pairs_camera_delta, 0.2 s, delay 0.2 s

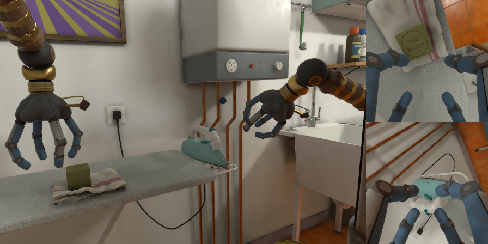R 270 15 884, -40 57 72, -77 21 -60, 50, tips 0 -35 179, 35 0 179, 0 35 179, -35 0 178. L -374 100 646, 3 99 15, 76 7 -64, 94, tips 0 57 179, 58 0 179, 0 -57 178, -57 0 179. Camera 1181, -4 -99 -15

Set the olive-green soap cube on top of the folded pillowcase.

R: position x=+0 y=+0 z=-1 grip=+1 thumb thumb_x=+0 thumb_y=+0 thumb_z=-1 index index_x=-1 index_y=+0 index_z=+0 middle middle_x=+0 middle_y=-1 middle_z=+0 ring ring_x=+0 ring_y=+0 ring_z=+0 | L: position x=+45 y=-5 z=+22 rotation rx=+0.6 ry=+17.0 rz=+2.1 grip=+1 thumb thumb_x=+0 thumb_y=+0 thumb_z=+0 index index_x=+0 index_y=+0 index_z=+0 middle middle_x=+0 middle_y=+0 middle_z=+0 ring ring_x=+1 ring_y=+0 ring_z=+0
